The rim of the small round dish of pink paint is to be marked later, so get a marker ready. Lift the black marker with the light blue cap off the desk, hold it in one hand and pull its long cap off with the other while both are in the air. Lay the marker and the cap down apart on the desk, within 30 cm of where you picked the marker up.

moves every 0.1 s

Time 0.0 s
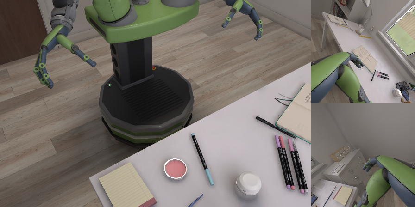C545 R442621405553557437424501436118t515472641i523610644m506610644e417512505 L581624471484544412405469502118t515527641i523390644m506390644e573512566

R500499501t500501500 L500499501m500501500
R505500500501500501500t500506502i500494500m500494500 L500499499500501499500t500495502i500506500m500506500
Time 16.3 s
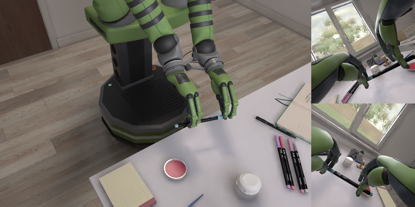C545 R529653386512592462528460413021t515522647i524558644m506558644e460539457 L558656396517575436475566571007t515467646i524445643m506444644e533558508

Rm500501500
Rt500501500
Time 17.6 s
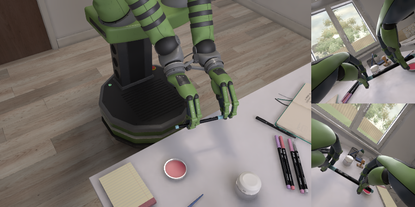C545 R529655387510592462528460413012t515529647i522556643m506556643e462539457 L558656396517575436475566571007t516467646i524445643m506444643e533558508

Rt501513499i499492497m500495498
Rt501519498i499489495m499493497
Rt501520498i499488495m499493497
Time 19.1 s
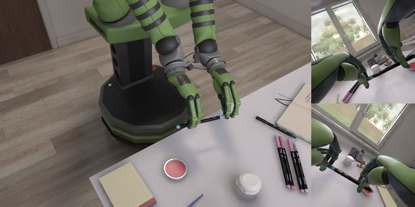C545 R529655387510592462528460413008t515532647i523554643m506554644e462540457 L561656397517575436475566571007t516467646i524445643m506444643e534557508

L520499507
L521499508
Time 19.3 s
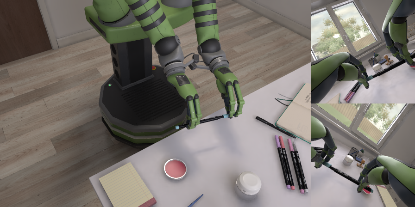C545 R529655387510592462528460412007t515532647i523554643m506555644e462540457 L564656398517575436475566571007t516467646i524445643m506444643e536557508

L528499510
L530499510t502478498i497515494m500509496
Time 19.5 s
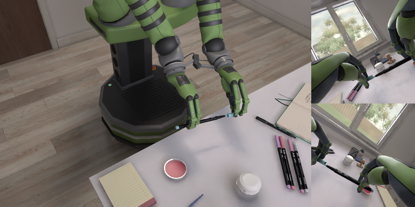C545 R529655387510592462528460412007t515532647i523554643m506555644e462539457 L568656399517575436475566570007t516467646i524445643m506444643e539556508

L523499508
hold
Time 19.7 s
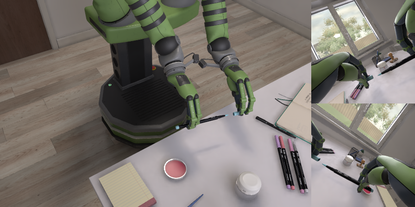C545 R529655387510592462528460413007t515532647i523554643m506555644e462539457 L572657400517575436475566571007t515467646i524445644m506444643e542556508

hold
hold
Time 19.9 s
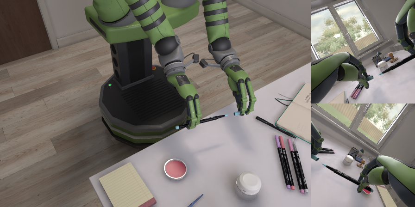C545 R529655387510592462528460413007t515532647i523554643m506555644e462539457 L573657400517575436475566571007t515467647i524445644m506444643e543556508

R501501500502500500500 L503500499503500501500
R501504500504500501500 L505502496508500502500
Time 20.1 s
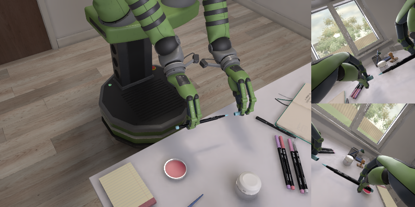C545 R529656386510592463528461412007t515532647i523554643m506555644e462539457 L573657400516576437475565571007t515467647i524445644m506444643e543556508

R501509499508500502500 L508505493514500503500
R501512499511500503500 L510507491518500504500
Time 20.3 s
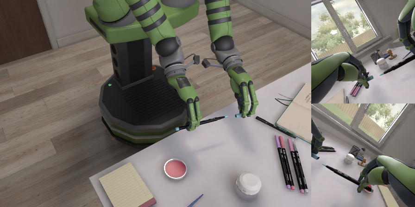C545 R529657386509594467528466410007t515532647i523554643m506555644e462540457 L574658399515581443473559577007t515467647i524445644m506444643e544555508

R502514498513500504500 L512508489521500505500
R502514498514500504500 L513509488522500506500
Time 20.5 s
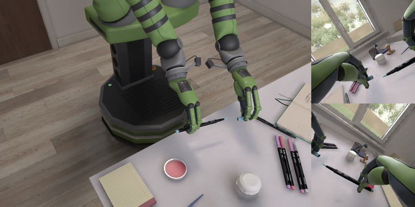C545 R529660386507596474529473408007t515532647i523554643m506555644e463540457 L576660397512588453472548583007t515467647i524445644m506444643e546555509

R501514498514500504500 L513510488523500506500
R501514498514499503500 L513510488523500506500
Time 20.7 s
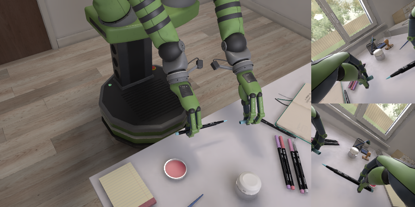C545 R529663386505598482529482406007t515532647i523554643m506555644e466541457 L578663396509593465470536588007t515467647i524445644m506444643e548556508

R501515498514499503500 L513510488523501506500
R501516498514499503500 L513510488523500506500
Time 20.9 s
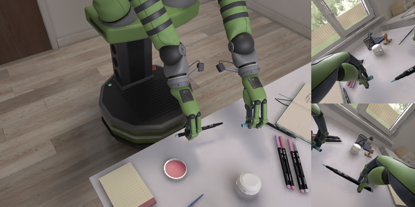C545 R529666386503599490530490405007t515532647i523554643m506555644e468542457 L580665394506597478470523592007t515467647i524445644m506444643e551559506

R502516498513500503500e525510500 L512514489523501506500
R502516498513500503500e516514494 L510517491522500507500
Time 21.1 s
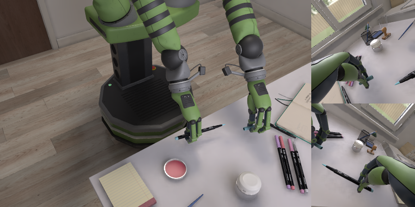C545 R530669386501600498531498405007t515532647i523554643m506555644e472543457 L582667393503600491469509595007t515467647i524445644m506444643e553565504

R502514498511500502500e504517489 L507519495518500507500
R501513499509500502500e495517486 L503518498514500506500
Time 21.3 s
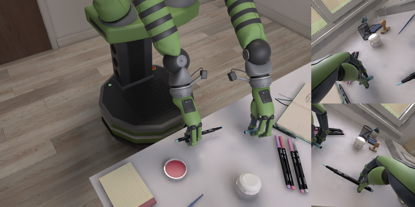C545 R530671386500600505531504405007t515532647i523554643m506555644e474545456 L583671392498600502469498595007t515467647i524445644m506444643e556573501

R500511501 L500515500508500504500
R499510502 L500511501
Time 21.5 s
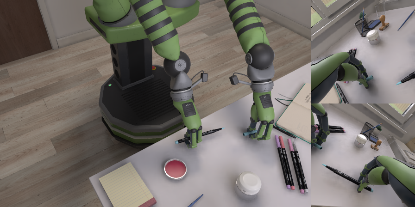C545 R530673386499600508531507405007t515532647i523554643m506555644e473547454 L583673392496600507469493595007t515467647i524445644m506444643e558579500

R500507502501500500500 L500507501
Rt503521497i497486493m500490495
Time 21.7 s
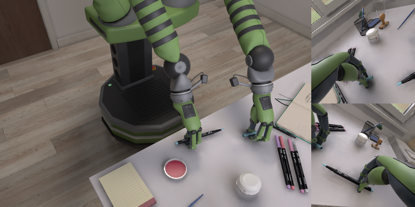C545 R530675386499600508531508405007t515532647i523554643m506555644e473548453 L583675393496600507469492595007t515467647i524445644m506444643e558580500

hold
hold
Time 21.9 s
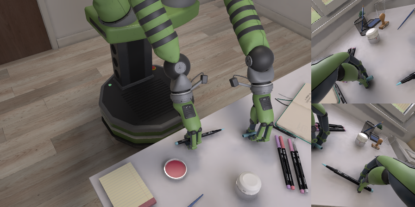C545 R530675386499600508531508405008t515531646i523554643m507554644e473549453 L583675392496600507469492595007t515467647i524445644m506444643e558581500

hold
Rt502517499i498490496m499493497 Lt502483498i497511495m500507496
Rt501505500i499496499m500498499 Lt501494500i499504499m500503499
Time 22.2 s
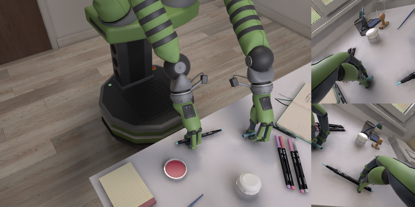C545 R530675386499600508531508405008t515531646i523554643m507554644e473549453 L583675392496600507469492595007t515467647i523445644m506444643e558581500

Rt500499500i500501500m500501500 Lt500501500i500499500m500499500
Rt500499500i500501500 Lt500501500i501499500
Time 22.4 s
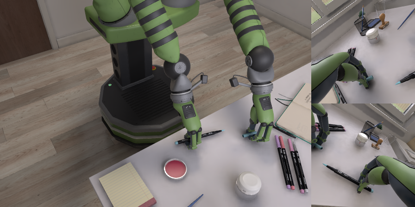C545 R530675386499600508531508405010t515530646i523554644m507555644e473549453 L583675392496600507469492595009t515468647i523445644m506444643e558581500

Rt500498500i500502499m500502500 Lt500501500i500498500m500498500
Rt500498500i500502500m500503500 Lt500502501i500498500m500498500
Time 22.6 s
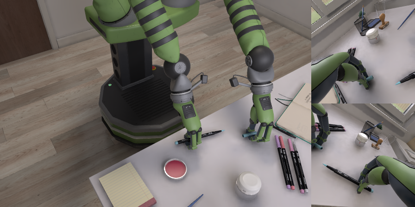C545 R530675386499600508531508405012t515529646i523556643m507556644e473549453 L583675392496600507469492595011t515469647i524443644m506443644e558581500

Rt500492500i500506500m500506500 Lt500507501i500494500m500494500
Rt500491500i500506500m500507500 Lt500510500i500494500
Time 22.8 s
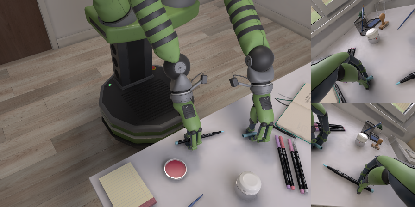C545 R530675386499600508531508405015t515527646i523557643m507558643e473549453 L583675392496600507469492595015t515471647i523442644m506440644e558581500

Rt500491500i500506500m499506500 Lt500511499i500494500m500497500
Rt500493500i501504501m499504500 Lt500508499i500498500m500501500
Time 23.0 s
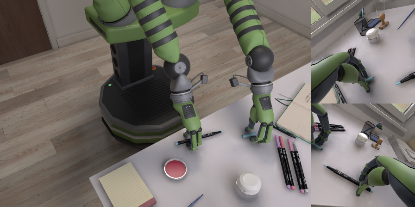C545 R530675386499600508531508405025t515522647i523562643m507562643e473549453 L583675392496600507469492595026t515478647i523438644m506437644e558581500

R500498501i501505501m499505500 L500498502t500505499i500496500m500501500
R500493501t500499500i501505501 L500492502t500501500
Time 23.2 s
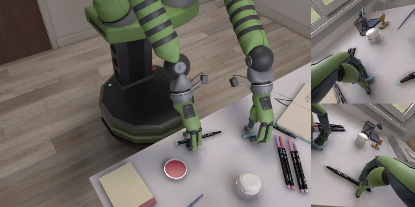C545 R530675386499600508531508405030t515518647i523563643m506564643e473549453 L583675393496600507469492595028t515481647i523437643m506438644e558580500

R499484502499500500500t500497500i500510501m500505501 L500484503499500500500t500503500i499493500m500496500
R497471505495500498500t500492499i500512500m500507500 L500471506495500498500t500508499i500491500m500491500
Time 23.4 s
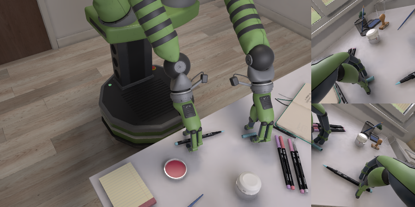C545 R530673386499600508531508405035t515518647i524568644m506567643e472548453 L583673393496600507469492595031t515482647i523434643m506437644e558579500

R495462510491500497500t500488499i500511500m500510500 L500462511491500497500t500513499i500489500m500487500
R493463513488500497500i500505500m500507500 L501462514488500496500i500493500
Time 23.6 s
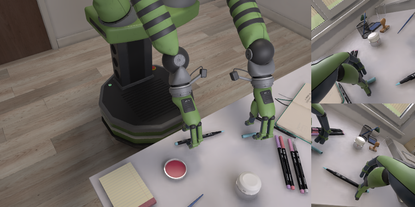C545 R529668387501600504531504405047t515512646i523576644m506572643e472543457 L583668393497600503469497595043t515487646i523427644m506430644e557572502

R492469514488500497500i499500500e482476515 L500468516488500496500i500497500
R491475513487500497500i500499500e472485506 L500475516488500495500
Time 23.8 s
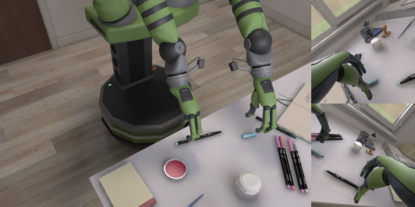C545 R528662389502600497531496405055t515507646i523577644m506576644e470538461 L583662396499600495469504595054t515494646i523424644m506425644e556563505

R490475514486500496500i500499500e466487503 L500474517486500495500
R489470517482500495500e465485506 L500469521483500494500
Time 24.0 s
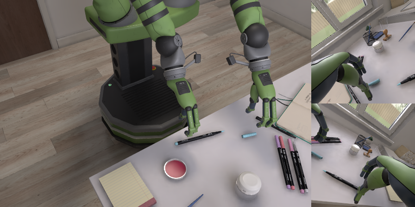C545 R526658390504599489530489405055t515506646i523576644m506576644e464536461 L583658397502599488469512594055t515494646i523424644m506425644e555557508

R488465520479500494500 L501465525480500493500
R488463521478500494500 L499464526479500492500
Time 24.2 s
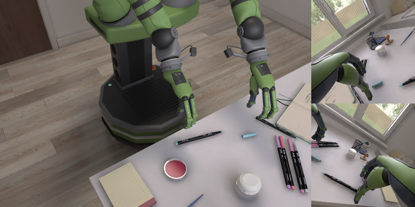C545 R524653392507597479530477407055t515506646i523576644m506576644e458533463 L583653400506597477470523592055t515494646i523424644m506425644e554549513

R489466519480500494500 L500467524481500493500
R492473515485500495500 L500474518485500495500
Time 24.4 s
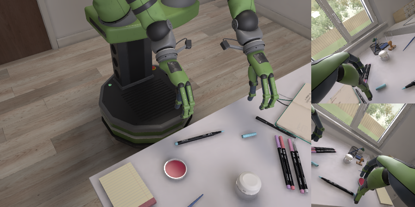C545 R522647395511594467529465411055t515506646i523576644m506576644e454530465 L583647404511593466471536589055t515494646i523424644m506425644e553543517

R494483510490500497500 L501483513490500497500
R497491506 L500491507
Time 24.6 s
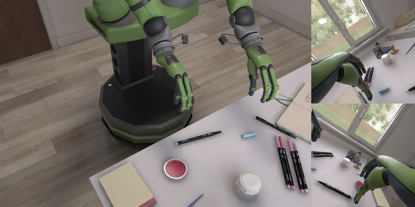C545 R521643396513591460528458413055t515506646i523576644m506576644e452529466 L584643406513591459472542586055t515494646i523424644m506425644e553540519

hold
R500498501499500500500
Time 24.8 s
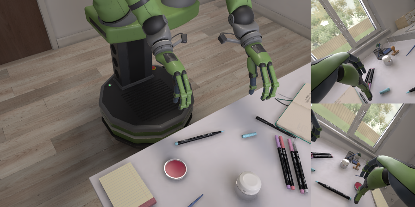C545 R521642397513590459528457414055t515506646i523576644m506576644e452528466 L583642406513590458472544585055t515494646i523424644m506425644e553539520

hold
hold
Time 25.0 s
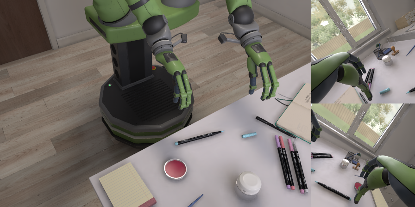C545 R521642397513590458528456414055t515506646i523576644m506576644e452528466 L583642406513590458472544586055t515494646i523424644m506425644e553539520

hold
hold
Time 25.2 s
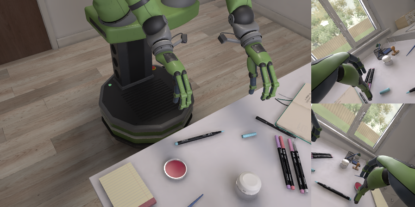C545 R521642397513590458528456414055t515506646i523576644m506576644e452528466 L583642406513590458472544586055t515494646i523424644m506425644e553539520

hold
hold
